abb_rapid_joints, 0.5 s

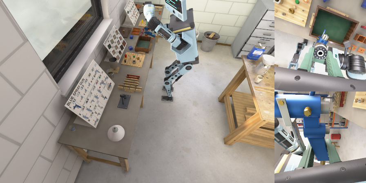R joints 44 40 -27 127 113 -54 -155, 360 -53 1046, -7 99 -8, 25 -6 -97, 28. L joints 143 0 -93 76 120 -94 81, 437 -71 1169, 0 -1 -100, 7 -100 1, 30. Torso joints 438. Base. Camera 255 1608 2079, 10 -60 -79, -98 -18 1
T_ROB_R: MoveAbsJ [43.7,40.1,-27.3,127.1,112.9,-53.9,-155.4], vmax, fine, tool0;
T_ROB_R: g_MoveTo 28.4;
T_ROB_L: MoveAbsJ [143.2,-0.1,-92.9,76.4,120.1,-93.9,80.8], vmax, fine, tool0;
T_ROB_L: g_MoveTo 30.0;
Set_torso [438.2];
Set_base [0.0,0.0,0.0];

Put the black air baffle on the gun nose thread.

T_ROB_R: MoveAbsJ [43.7,40.2,-27.3,127.2,112.9,-53.9,-155.6], vmax, fine, tool0;
T_ROB_R: g_MoveTo 0.2;
T_ROB_L: MoveAbsJ [143.8,-0.1,-93.2,75.9,120.6,-94.0,80.3], vmax, fine, tool0;
T_ROB_L: g_MoveTo 41.0;
Set_base [0.0,0.1,0.0];
